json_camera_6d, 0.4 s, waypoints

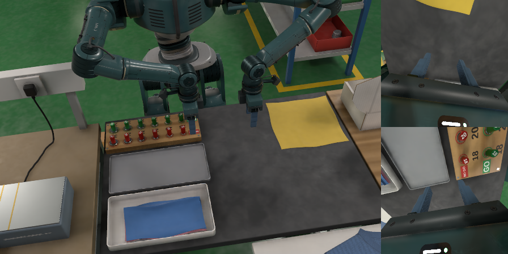R 4 -10 1363, 8 72 69, -10 -68 73, 60. L 213 -35 1367, 8 73 68, 10 68 -73, 60. Base. Camera 1097, -7 -69 -72
{"right": {"position": [0.004, -0.010, 1.363], "rotation": [-0.992, 0.126, -0.018, -0.099, -0.679, 0.727], "gripper": 0.060}, "left": {"position": [0.213, -0.035, 1.367], "rotation": [0.992, -0.123, 0.020, 0.099, 0.676, -0.730], "gripper": 0.060}, "base": [0.000, 0.000, 0.000]}

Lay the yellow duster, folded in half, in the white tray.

{"right": {"position": [0.026, -0.030, 1.379], "rotation": [-0.992, 0.127, -0.020, -0.105, -0.716, 0.690], "gripper": 0.060}, "left": {"position": [0.235, -0.056, 1.382], "rotation": [0.992, -0.126, 0.016, 0.102, 0.710, -0.697], "gripper": 0.060}, "base": [0.000, 0.000, 0.000]}
